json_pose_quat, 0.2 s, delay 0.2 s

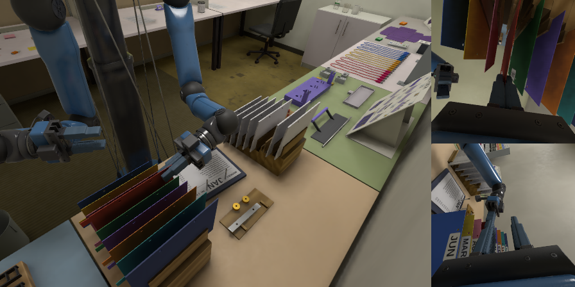R 385 -267 270, 54 84 0, 0 0 100, 32. L 532 -182 197, 0 -97 -26, 100 2 -6, 5. Base. Camera 869 -364 656, -50 53 -68, 70 72 5
{"right": {"position": [0.385, -0.267, 0.270], "rotation": [0.199, 0.199, 0.678, 0.679], "gripper": 0.032}, "left": {"position": [0.532, -0.182, 0.197], "rotation": [0.418, 0.542, 0.578, -0.444], "gripper": 0.005}, "base": [0.000, 0.000, 0.000]}

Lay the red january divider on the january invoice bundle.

{"left": {"position": [0.537, -0.165, 0.287], "rotation": [0.419, 0.542, 0.578, -0.444], "gripper": 0.000}}
